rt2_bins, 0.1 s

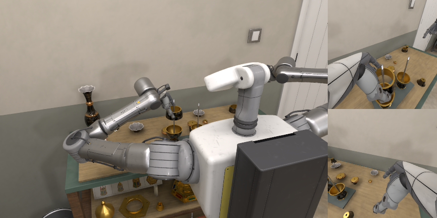R 531 -324 1036, 0 50 -87, 100 0 0, 59, tips 10 0 134, 16 102 136, 7 47 80, -11 44 71. L 533 62 1003, -17 -47 -86, -94 34 0, 50, tips 11 -6 134, 16 -96 135, 7 -48 67, -11 -47 60. Base. Camera -466 380 1593, 85 -23 -48, -27 -96 -3

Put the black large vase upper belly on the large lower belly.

0 128 128 128 128 128 128 111 128 128 128 128 128 128 128 128 128 128 128 128 128 128 115 128 128 128 168 128 128 128 128 128 128 128 128 128 128 128 128 128 128 128
